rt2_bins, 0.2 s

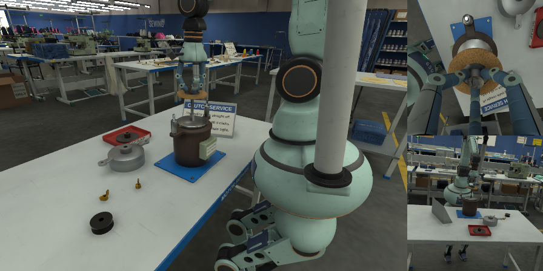R 298 -27 291, 1 0 -100, 60 -80 0, 21, tips 0 -18 146, 16 9 146, -17 10 146. Base. Camera 18 650 467, 29 -85 -44, -94 -34 3

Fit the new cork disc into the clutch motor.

0 127 128 121 128 128 128 243 128 128 128 128 128 128 128 128 128 128 128 128
